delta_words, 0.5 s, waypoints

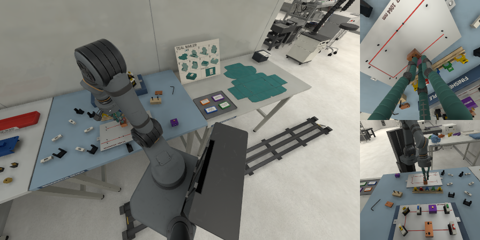R -372 605 437, -8 99 10, -91 -3 -40, 15. Base. Camera 665, 0 81 58, 100 0 0

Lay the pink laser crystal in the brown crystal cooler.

R right 1 down 2 near 1 tipnear 2 close 6 B500500499
